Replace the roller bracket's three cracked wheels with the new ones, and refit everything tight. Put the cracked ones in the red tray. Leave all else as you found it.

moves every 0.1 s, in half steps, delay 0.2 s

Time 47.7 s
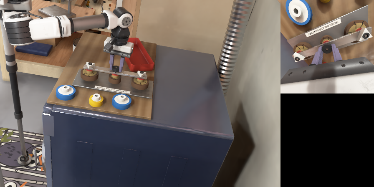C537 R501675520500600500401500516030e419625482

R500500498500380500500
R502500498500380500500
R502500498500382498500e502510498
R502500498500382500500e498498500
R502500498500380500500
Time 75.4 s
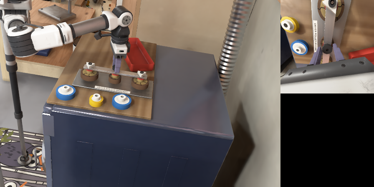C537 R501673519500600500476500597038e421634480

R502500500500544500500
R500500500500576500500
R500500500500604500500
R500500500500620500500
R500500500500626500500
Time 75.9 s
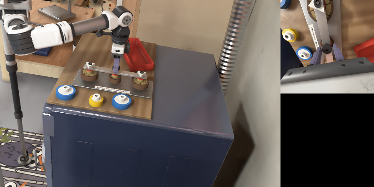C537 R501674519500600500512500599038e421632480

R500500500500628500500
R500500500500628500500e490462508
R500498500500628498500
R500498500500626500500
R500500500500626500500e496492502
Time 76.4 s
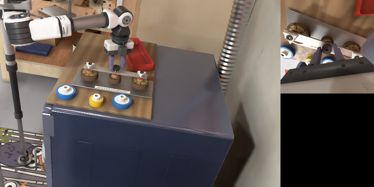C537 R502674519500600500594500535038e419625482

R500500500500628500500
R500502500500628500500e498506498
R500498500500628500500e500500500
R500500502500616498500
R500500500500592498500e496486504
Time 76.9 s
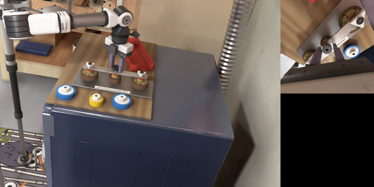C537 R501674519500600500574500433038e418620483

R500500500500562500463e500500500
R500500500500532500500
hold
hold
hold
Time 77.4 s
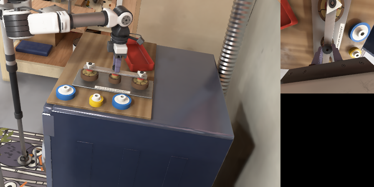C537 R502673519500600500523500403030e418620483

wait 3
R500500500500472500500
R500500500500440500500
R500500500500406500500
R500500500500386500500
R500500500500374500500
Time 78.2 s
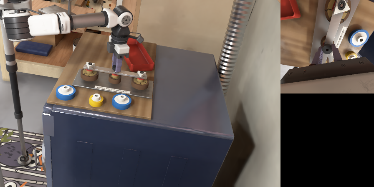C537 R502673519500600500548500412030e418621483

R500500500500372500500
R500500498500372500500
R500500498500372500500
R500500498500372500500e502510498
R500500498500372500500e500500500
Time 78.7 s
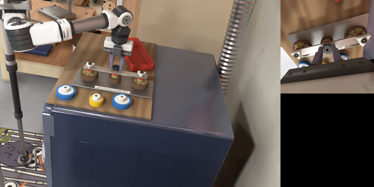C537 R501673519500600500600500501030e420629481

R500500498500372500500
R500498498500370500500e496494500
R500498498500370500500e498490502
R500496498500376500500
R500496498500400500500
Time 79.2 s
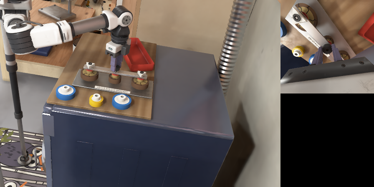C537 R501673519500600500543500590030e420631480

R500496498500428500500
R500498498500460500500
hold
hold
hold
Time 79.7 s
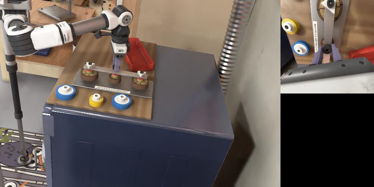C537 R501673519500600500479500598030e421633480

R500482500
R498464496500506500500
R489466480500530500500
R477486461500558500500
R472512447500584500500
R470530445500598500500
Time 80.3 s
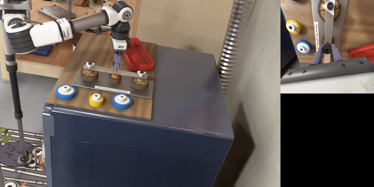C537 R501668518500600500486500599030e420630481

R470542447500604500500
R472548449500604500500
R473554453500606500500
R477560459500604500500e460502491
R483564467500596500500
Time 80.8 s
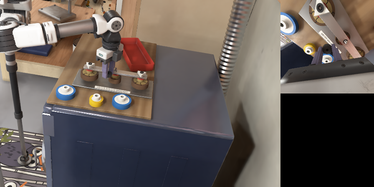C537 R493675504500600500563500578030e408630477

R487564476500582500500
R492554488500552500500
R498538496500522500513
R500518502
hold
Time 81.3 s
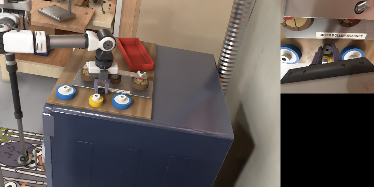C537 R489690497500600500599500515030e401632475

hold
hold
hold
hold
hold
